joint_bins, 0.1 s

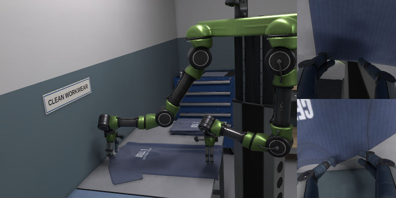R joints 44 28 67 -40 -102 -81, 419 -649 64, 1 -2 -100, 86 52 0, 56, tips 0 -37 145, 12 36 147, -12 36 147. L joints -74 -5 110 38 -91 111, 114 -150 64, 0 0 -100, -86 -52 0, 56, tips 0 37 145, 12 -36 147, -12 -36 146. Torso joints 672. Base. Camera 1289 798 805, -61 -75 -25, -76 65 -9

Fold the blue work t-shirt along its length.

128 128 128 128 128 128 114 128 128 128 128 128 128 128 128 128 128 128 128 128 128 128 113 128 128 128 128 128 128 128 128 128 128 128 128 128
